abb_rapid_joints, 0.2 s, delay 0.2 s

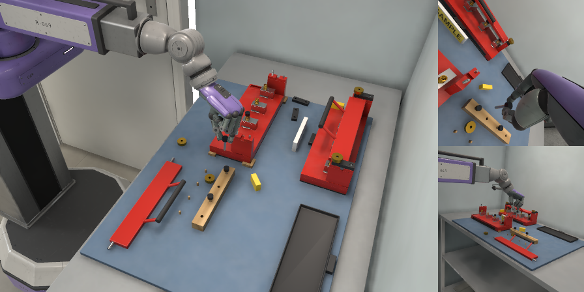R joints -5 89 71 -18 -52 2, 715 16 162, 3 -29 -96, 100 7 1, 0, tips 15 37 122, 16 63 122, 7 33 71, -8 29 65, -17 31 57. Torso joints 668. Base. Camera 1029 -627 820, -33 64 -69, 89 46 0
MoveAbsJ [-5.4,88.9,70.5,-18.4,-51.8,2.1], vmax, fine, tool0;
g_MoveTo 0.0;
Set_thumb [15.2,37.4,121.5];
Set_index [15.6,62.8,122.3];
Set_middle [7.1,32.5,70.9];
Set_ring [-7.7,28.7,64.7];
Set_little [-17.1,31.1,56.5];
Set_torso [668.1];
Set_base [0.0,0.0,0.0];

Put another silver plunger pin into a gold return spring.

MoveAbsJ [-14.3,92.1,70.5,-24.5,-57.7,11.9], vmax, fine, tool0;
Set_thumb [15.8,45.6,118.6];
Set_index [16.6,54.5,120.4];
Set_middle [7.0,32.7,70.5];
Set_ring [-8.7,28.7,62.7];
Set_little [-16.8,31.4,56.6];
Set_base [0.0,-0.1,0.0];
